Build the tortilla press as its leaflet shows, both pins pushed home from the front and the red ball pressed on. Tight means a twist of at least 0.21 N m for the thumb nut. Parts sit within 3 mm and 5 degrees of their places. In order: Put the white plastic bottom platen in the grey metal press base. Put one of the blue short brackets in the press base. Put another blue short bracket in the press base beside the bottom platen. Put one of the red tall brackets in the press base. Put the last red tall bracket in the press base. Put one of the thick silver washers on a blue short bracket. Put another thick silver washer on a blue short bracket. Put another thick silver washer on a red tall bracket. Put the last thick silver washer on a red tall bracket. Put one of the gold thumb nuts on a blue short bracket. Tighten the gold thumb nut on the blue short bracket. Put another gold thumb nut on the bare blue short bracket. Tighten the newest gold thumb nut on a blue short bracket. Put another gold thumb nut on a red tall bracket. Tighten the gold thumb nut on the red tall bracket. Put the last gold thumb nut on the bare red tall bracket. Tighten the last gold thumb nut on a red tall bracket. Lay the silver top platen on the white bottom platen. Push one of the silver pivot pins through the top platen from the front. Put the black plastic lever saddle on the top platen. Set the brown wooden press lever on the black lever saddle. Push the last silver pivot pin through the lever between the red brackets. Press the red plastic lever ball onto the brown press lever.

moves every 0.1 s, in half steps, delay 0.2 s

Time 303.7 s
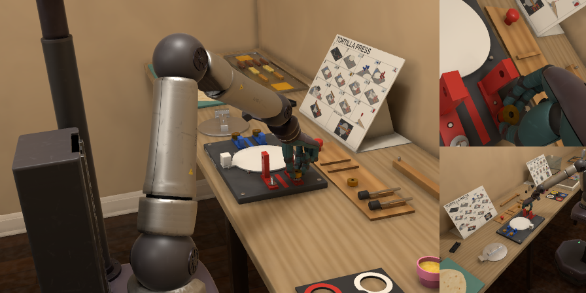C523 R541660576499600500566501575019t515530624i523564625m505563625r490540563l479539558e479562494

R500496500499620498500t503526490i498488496m500488495r500500497l500500498
R500496500499626498500t503523491i498489497m500489496r500501497l500500498
R501496497499626498500t503521492i498490497m500491496l500500498
R501496497499624498500t502517494i499492498m500492497
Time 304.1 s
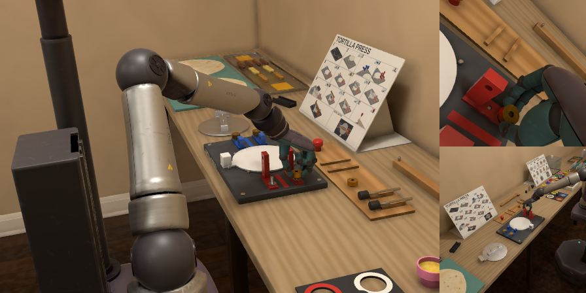C523 R541660576499600500599501517018t515531624i524564625m506564625r490540560l479540554e455577512

R501496497499596498500t501507498i499496499m500496499
R501496497497556499500t500499500i500501500m500501500r500499501l500500501
R501496497498492501500t500498500i500503500m500502500
R500498496500436500500t501496500i500505500m500504500
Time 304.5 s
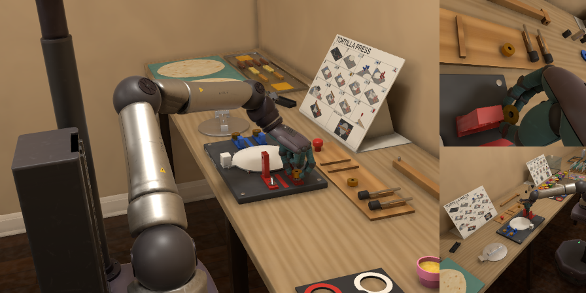C523 R541660576500600501590501457020t514530624i524565625m506564625r490541558l479540553e454589523

R498498497501396502500t501497500e482420432
R498498497500380500500i500501500
R498500497500376500500t500498500r500500502l500500502
R498502497502376499500m500501500
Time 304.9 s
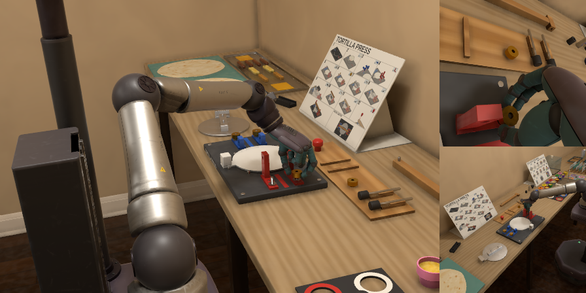C523 R541660576499600500597501478028t515526624i524569625m506568625r490540559l478540554e453584519

R498500497503386501500i500501500r500501504
R499498498503398501500r500501504l500500502
R499496498502410499500t500503500i500498500m500496500r500500505l501499504
R500494500503430498500t500504500i500496500m500495500
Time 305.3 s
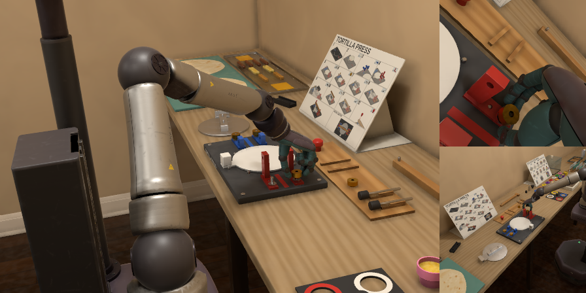C523 R541661576499600499588502548030t515524624i524569625m506569625r490540561l478540556e465568503

R499492498503452498500t500504500m500495500
Rt500504500i500496500m500496500
R499496498501496502500t500502500i499500500m500498499
R499500498501524502500t501513497i499495499m500493497r500501498l500501498
